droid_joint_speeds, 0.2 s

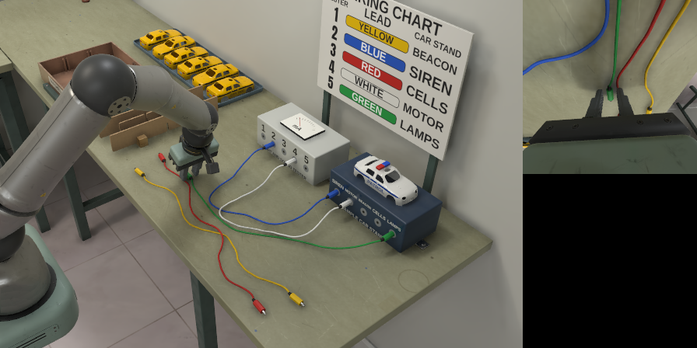R joints 33 37 45 112 -6 38 -79, 516 98 20, 0 37 -93, -100 2 0, 25. Torso joints 419. Camera -21 -924 919, 47 63 -62, 80 -60 0

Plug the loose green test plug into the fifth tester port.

[-0.04, 0.04, -0.03, -0.01, -0.02, -0.04, 0.02, 0.78, 0.000]
